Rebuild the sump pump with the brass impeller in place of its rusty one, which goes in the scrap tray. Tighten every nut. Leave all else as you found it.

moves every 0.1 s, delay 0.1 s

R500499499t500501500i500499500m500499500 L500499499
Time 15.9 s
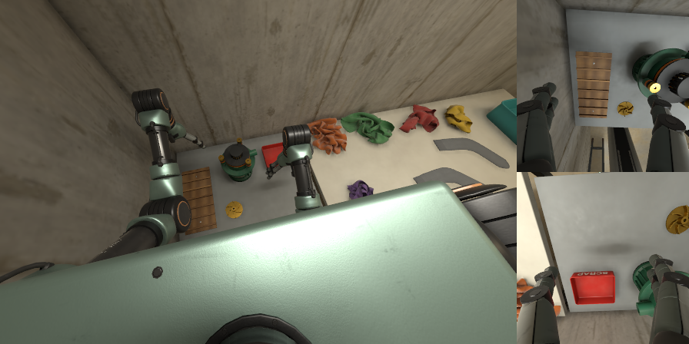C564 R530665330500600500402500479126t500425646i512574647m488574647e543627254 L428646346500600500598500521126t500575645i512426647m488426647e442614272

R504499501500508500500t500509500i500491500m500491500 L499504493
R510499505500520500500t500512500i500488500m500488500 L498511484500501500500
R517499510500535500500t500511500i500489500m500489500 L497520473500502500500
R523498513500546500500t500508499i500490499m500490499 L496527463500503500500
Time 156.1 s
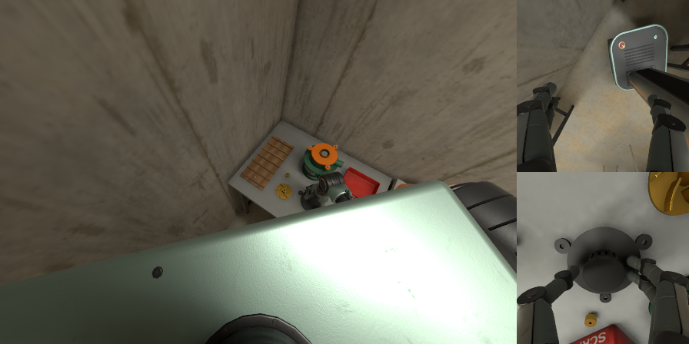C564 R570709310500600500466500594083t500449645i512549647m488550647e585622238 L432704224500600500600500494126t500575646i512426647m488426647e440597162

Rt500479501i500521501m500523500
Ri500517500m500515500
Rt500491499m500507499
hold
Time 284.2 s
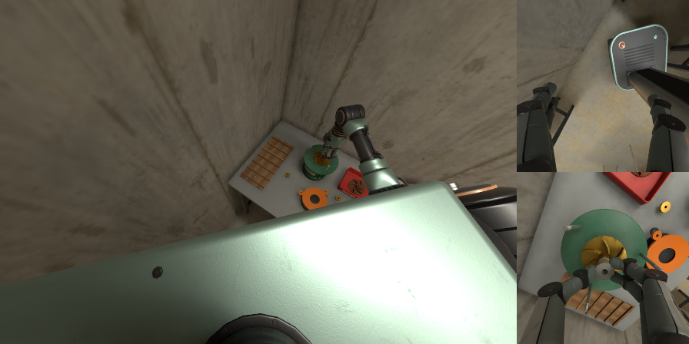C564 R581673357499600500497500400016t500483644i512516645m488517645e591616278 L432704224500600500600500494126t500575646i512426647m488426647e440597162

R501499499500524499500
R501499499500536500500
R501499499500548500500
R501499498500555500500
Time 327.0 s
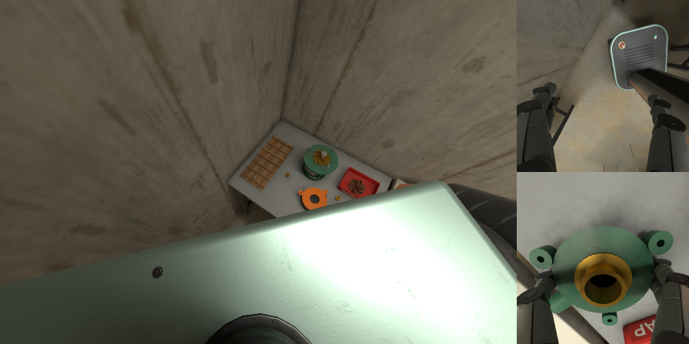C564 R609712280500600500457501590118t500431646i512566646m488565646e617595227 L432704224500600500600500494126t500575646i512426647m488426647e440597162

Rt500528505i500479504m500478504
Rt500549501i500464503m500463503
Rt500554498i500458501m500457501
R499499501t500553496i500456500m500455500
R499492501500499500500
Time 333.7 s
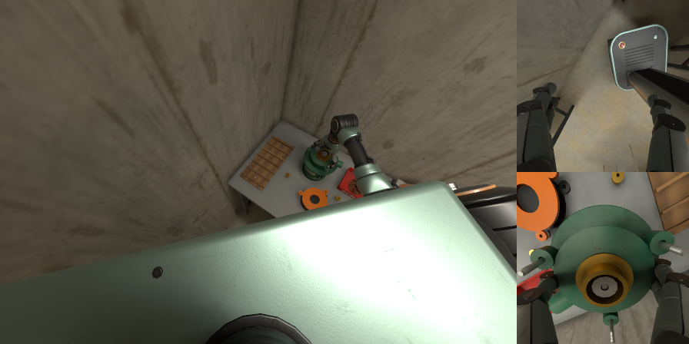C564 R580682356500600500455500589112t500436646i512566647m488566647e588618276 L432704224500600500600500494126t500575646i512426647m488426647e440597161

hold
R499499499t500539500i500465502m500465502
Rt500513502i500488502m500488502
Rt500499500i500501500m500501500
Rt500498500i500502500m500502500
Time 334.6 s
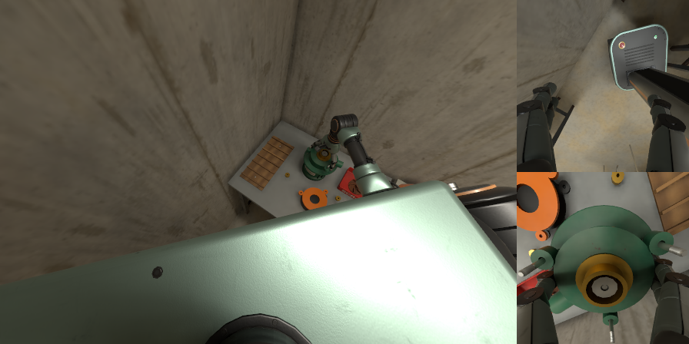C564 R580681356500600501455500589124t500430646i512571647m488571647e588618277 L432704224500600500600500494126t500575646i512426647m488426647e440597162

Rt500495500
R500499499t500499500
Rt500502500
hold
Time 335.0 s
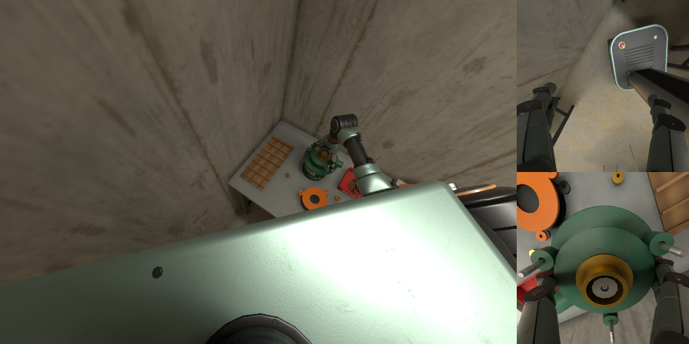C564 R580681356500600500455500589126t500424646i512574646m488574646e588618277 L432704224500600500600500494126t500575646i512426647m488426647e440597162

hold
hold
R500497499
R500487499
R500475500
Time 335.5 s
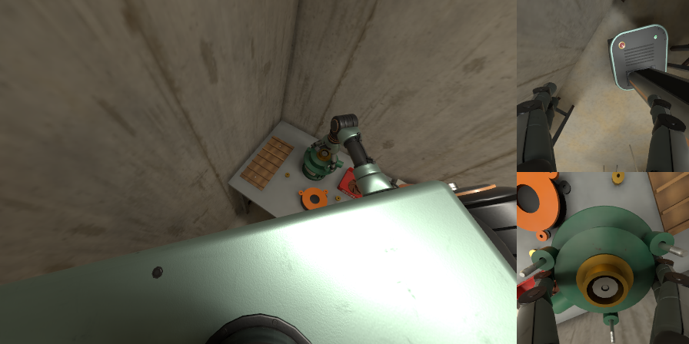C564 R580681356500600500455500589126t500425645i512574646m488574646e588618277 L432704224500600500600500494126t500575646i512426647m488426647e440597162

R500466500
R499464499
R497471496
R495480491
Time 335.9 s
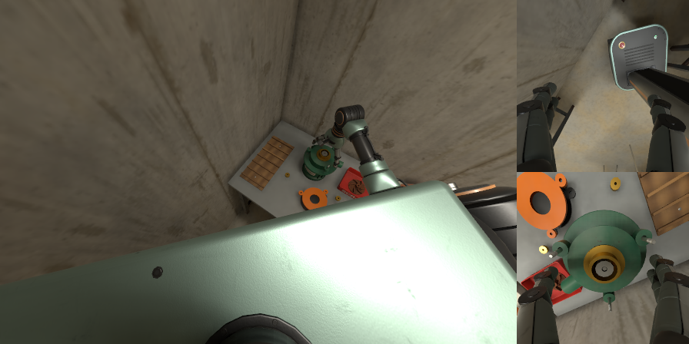C564 R580668356501600501455500589126t500425645i512574646m488574646e593615277 L432704224500600500600500494126t500575646i512426647m488426647e440597162

R490485481
R484486470
R478488458
R474492450
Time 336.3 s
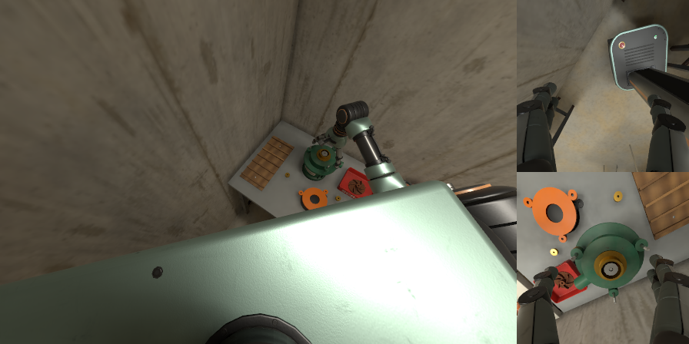C564 R576662349501600501455500589126t500425645i512574646m488574646e596615272 L432704224500600500600500494126t500575646i512426647m488426647e440597162

R474502445
R476513445
R485529452
R494542461
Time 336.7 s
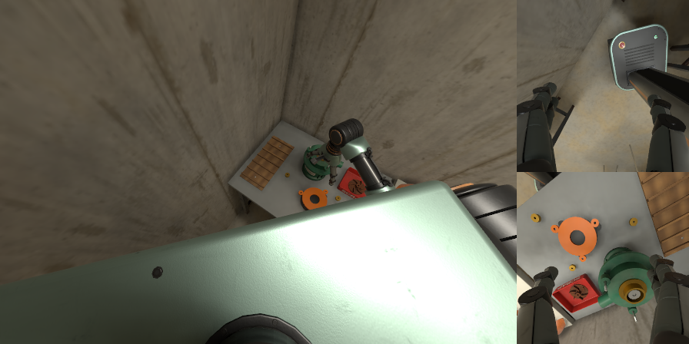C564 R566663328501600501455500589126t500425645i512574646m488574646e596618256 L432704224500600500600500494126t500575646i512426647m488426647e440597162

R504551471
R511555478499499500500
R515552484
R515545488
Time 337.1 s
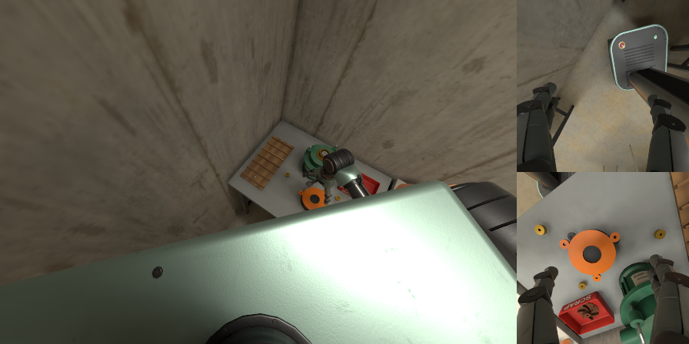C564 R567685314501600500455501589126t500425645i512574646m488574646e592620239 L432704224500600500600500494126t500575646i512426647m488426647e440597162

R512533491
R508524493
R504512497
hold
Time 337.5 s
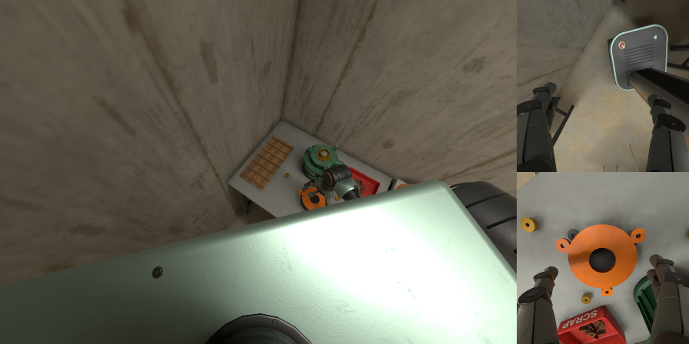C564 R571698311500600500455501589126t500425645i512574646m488574646e591619237 L432704224500600500600500494126t500575646i512426647m488426647e440597162

hold
R500499500
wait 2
R500500501
R501501501
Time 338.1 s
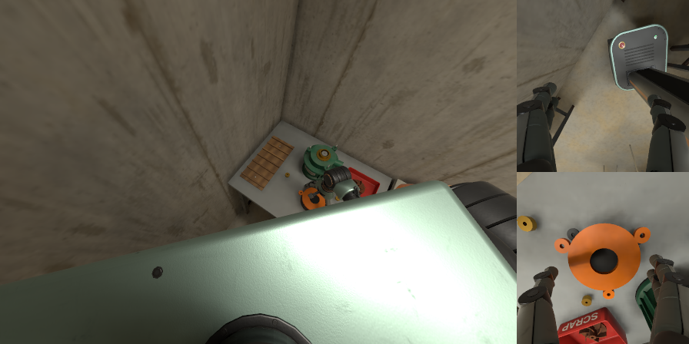C564 R571699311501600500454500589126t500425645i512574646m488574646e591619237 L432704224500600500600500494126t500575646i512426647m488426647e440597162

hold
R500500501
hold
hold
R498506500
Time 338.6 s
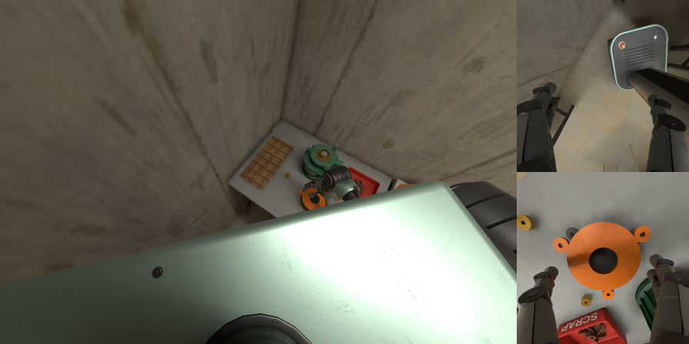C564 R572699311501600500454500589126t500425645i512574646m488574646e591619237 L432704224500600500600500494126t500575646i512426647m488426647e440597162

R497512500500501500500
R497515500
R498514500
R500510500
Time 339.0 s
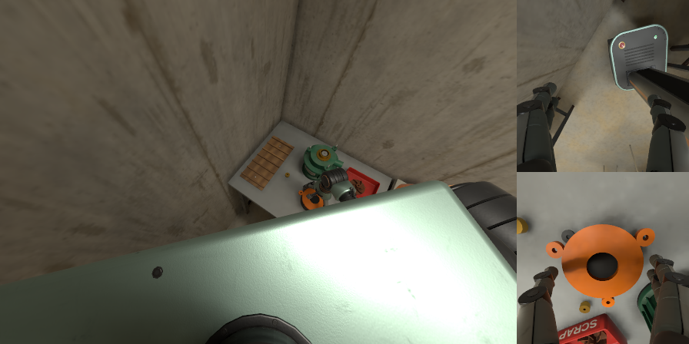C564 R571704311501600500455501589126t500425645i512574646m488574646e588621238 L432704224500600500600500494126t500575646i512426647m488426647e440597162

R500504500
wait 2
Rt500506500i500495500m500495500
hold
Rt500505500i500495500m500495500
Rt500504500i500495500m500495500
Ri500495500m500495500
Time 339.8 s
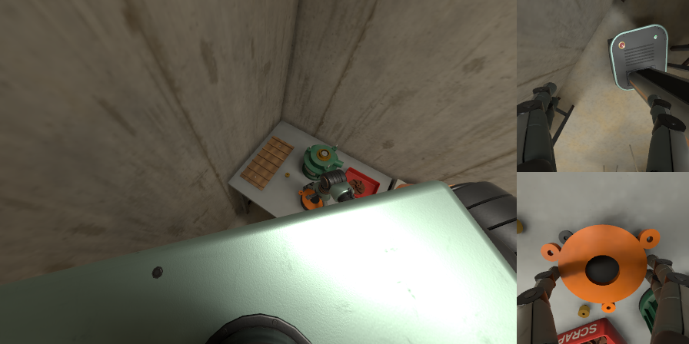C564 R571706311501600500455500589118t500432645i512567647m488567647e587621238 L432704224500600500600500494126t500575646i512426647m488426647e440597162

Rt500503500i500495500m500495500
Rt500508503i500494502m500494502
Rt500529504i500479503m500479503
Rt500549500i500464502m500464502
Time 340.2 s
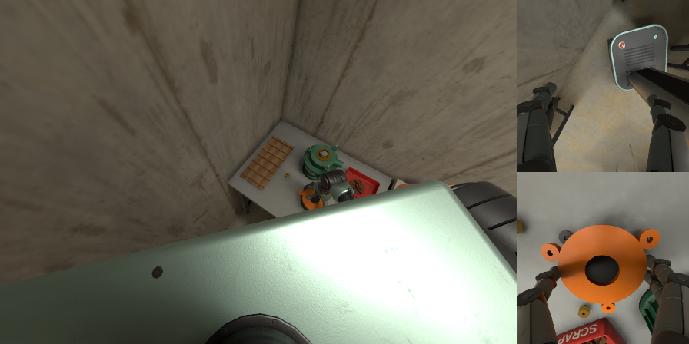C564 R571706311501600500455501589115t500432646i512565647m488565647e587621238 L432704224500600500600500494126t500575646i512426647m488426647e440597162

Rt500554497i500458501m500458501
R500494500t500554495i500457500m500456500
R499485499t500554495i500456500
R499473497
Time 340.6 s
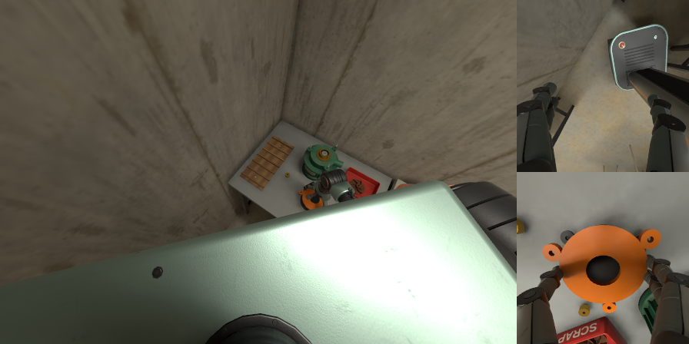C564 R571704311501600500455500589112t500435646i512565647m488564647e588621238 L432704224500600500600500494126t500575646i512426647m488426647e440597162

R498463494
R496451494
R495442496
R495436504
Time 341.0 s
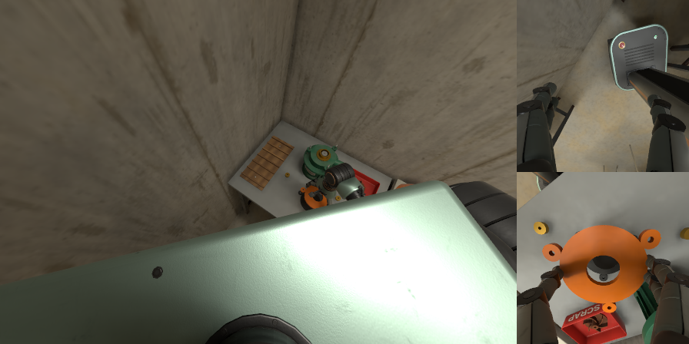C564 R569684309501600500455500589112t500435646i512565647m488565647e598616236 L432704224500600500600500494126t500575646i512426647m488426647e440597162

R496437514
R500445530
R504459545
R509474556
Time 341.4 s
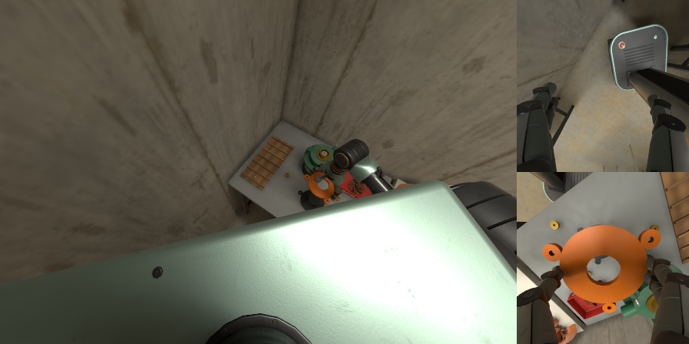C564 R569664317501600500455500589112t500435646i512565647m488565647e607611246 L432704224500600500600500494126t500575646i512426647m488426647e440597162

R513487562
R516498563
R517505560
R517508552
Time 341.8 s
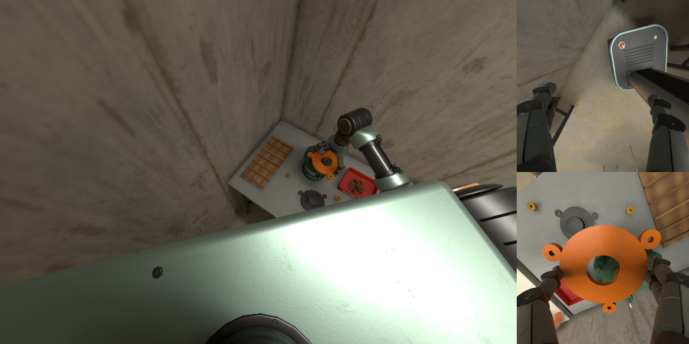C564 R576660344500600499455501589112t500435646i512565647m488565647e600614270 L432704224500600500600500494126t500575646i512426647m488426647e440597162

R515510540
R511511526
R506512513
R502510503
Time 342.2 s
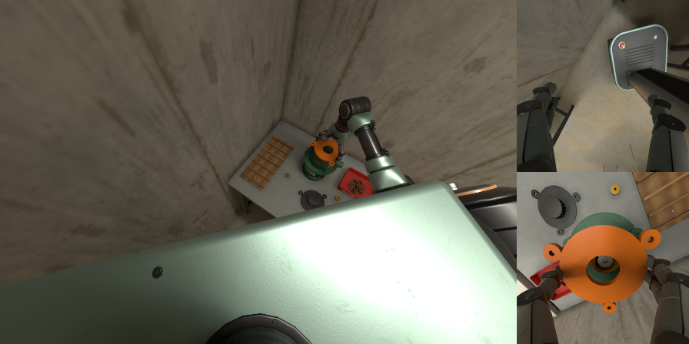C564 R581664356500600499455501589112t500435646i512565647m488565647e595614278 L432704224500600500600500494126t500575646i512426647m488426647e440597161

hold
hold
R500499499
hold
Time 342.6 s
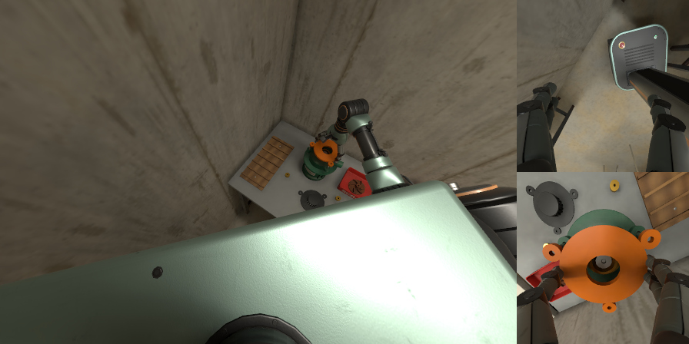C564 R581666357500600500455500589112t500435646i512565647m488565647e594614279 L432704224500600500600500494126t500575646i512426647m488426647e440597162

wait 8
R498501499
R497503498499500500500
R497505498
R498507499
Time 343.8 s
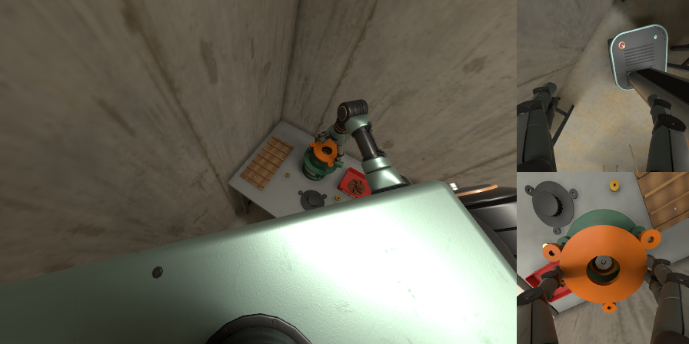C564 R581667356501600499455501589112t500435646i512565647m488565647e593615279 L432704224500600500600500494126t500575646i512426647m488426647e440597162

R499508500
R499507499
R500506499
R500507499t500552495i500455499m500455499
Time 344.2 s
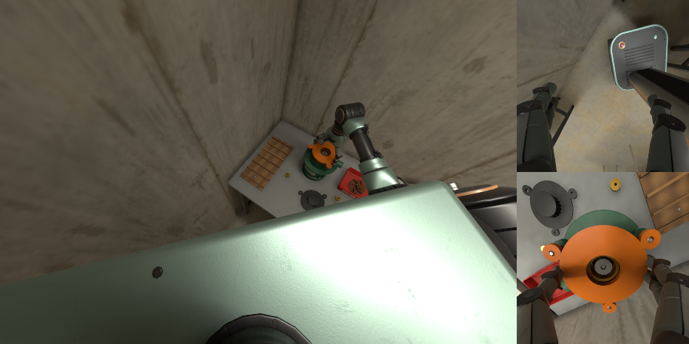C564 R580671356500600499455501589112t500435646i512565647m488565647e591616279 L432704224500600500600500494126t500575646i512426647m488426647e440597162

hold
hold
R499499499
hold
hold
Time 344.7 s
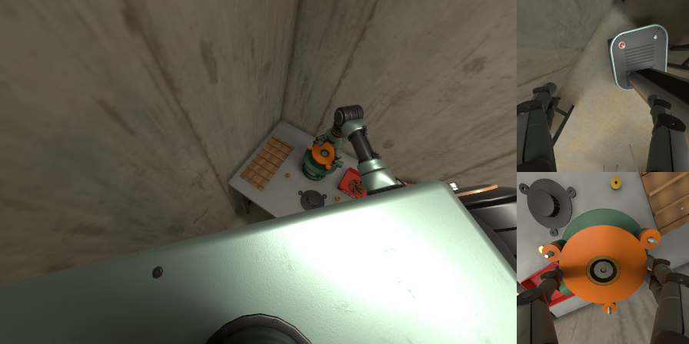C564 R580673356501600499455501589112t500435646i512564647m488564647e591616278 L432704224500600500600500494126t500575646i512426647m488426647e440597162

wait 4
R499502499
R499506499
hold
R500501499
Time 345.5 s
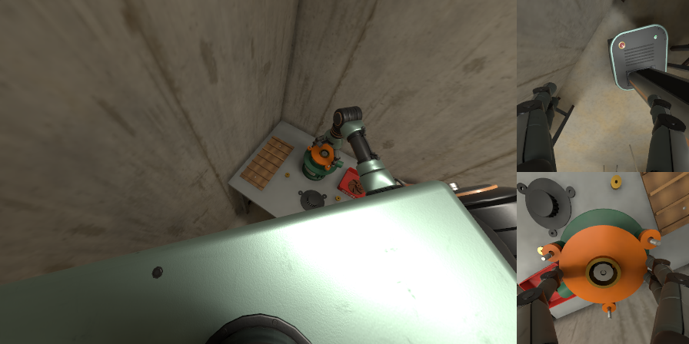C564 R580675356500600499455501590112t500435646i512564647m488564647e590616278 L432704224500600500600500494126t500575646i512426647m488426647e440597162

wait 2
Rt500527502i500477502m500477502
Rt500499500i500500501m500500501
R500500499500500500500t500499500i500502500m500502500
Rt500498500i500503500m500503500
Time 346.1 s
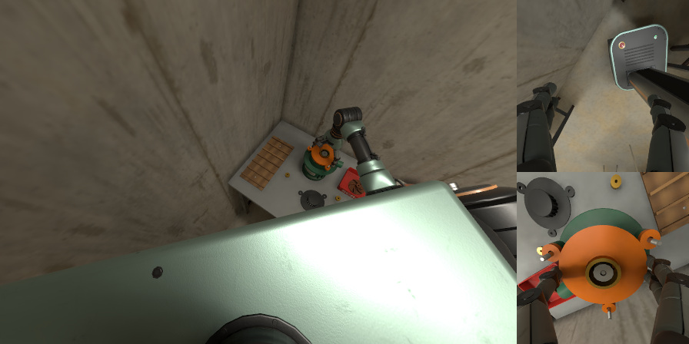C564 R580675356500600499455501590116t500433645i512566647m488566647e590616278 L432704224500600500600500494126t500575646i512426647m488426647e440597162

Rt500497500i500503500m500503500
Rt500492500i500507500m500507500
Rt500492500
Rt500495500
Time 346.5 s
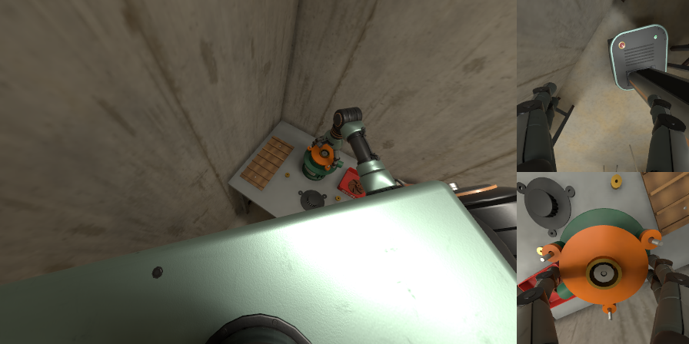C564 R580675356500600499455501590126t500427645i512572647m488572647e590616278 L432704224500600500600500494126t500575646i512426647m488426647e440597162

Rt500499500
Rt500501500
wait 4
R499494499
R499485499
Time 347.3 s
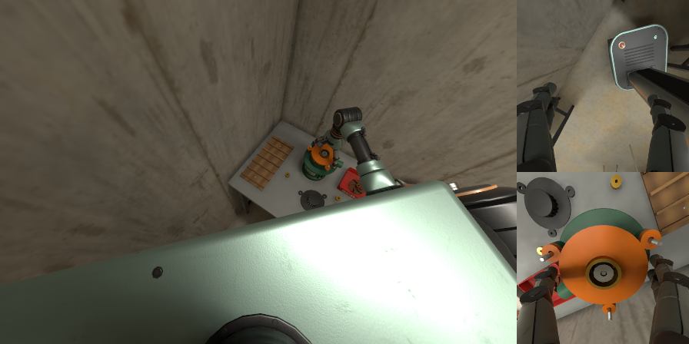C564 R580674356500600499455501590126t500425645i512574647m488574647e590616278 L432704224500600500600500494126t500575646i512426647m488426647e440597162

R500479499
R500479499
R500484499
hold
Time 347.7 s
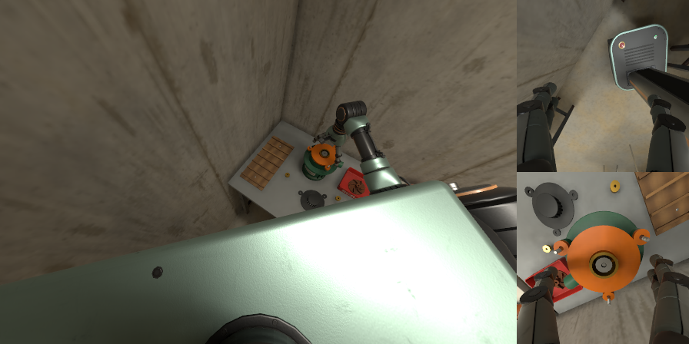C564 R580667356500600499455501590126t500425645i512574647m488574647e593615279 L432704224500600500600500494126t500575646i512426647m488426647e440597162

hold
hold
R494495491t500509500i500491500m500492500
R488491481500501500500t500512500i500488500m500488500
